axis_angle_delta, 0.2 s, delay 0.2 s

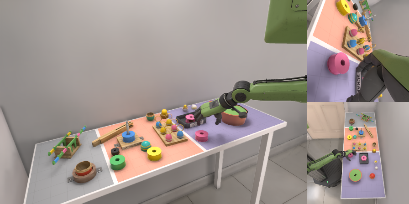R 344 -262 59, 23 -44 -87, 88 47 0, 64, tips 15 8 125, 21 86 126, 3 86 126, -12 87 122. Base. Camera 71 505 498, 55 -74 -38, -81 -58 -6

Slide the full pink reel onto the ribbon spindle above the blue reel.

position: 0.3 4.6 -0.3; rotation: 0.01 -0.01 1.00 3.1; gripper: 7.0; thumb: 0.0 -0.3 0.0; index: 0.0 0.3 0.0; middle: 0.0 0.3 0.0; ring: 0.0 0.3 0.0
base: 0.0 0.0 0.0
